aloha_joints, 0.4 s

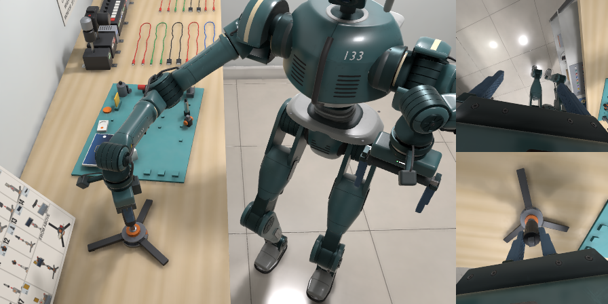R joints 57 34 -46 66 -124 99 57, 567 -310 114, 0 0 -100, -62 -78 0, 28. L joints 129 57 -107 112 -65 98 -127, 387 253 372, 0 0 -100, 0 -100 0, 110. Torso joints 396. Base. Camera 1003 269 1025, -59 -37 -71, -53 85 0
[2.255, 1.001, -1.869, 1.959, -1.131, 1.703, -2.209, 1.00, 0.993, 0.592, -0.798, 1.152, -2.173, 1.725, 1.000, 0.26, 0.396, 0.000, 0.000, 0.000]

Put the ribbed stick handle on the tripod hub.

[2.255, 1.001, -1.869, 1.958, -1.131, 1.703, -2.209, 1.00, 0.989, 0.578, -0.805, 1.122, -2.179, 1.716, 1.012, 0.00, 0.396, 0.000, 0.000, 0.000]
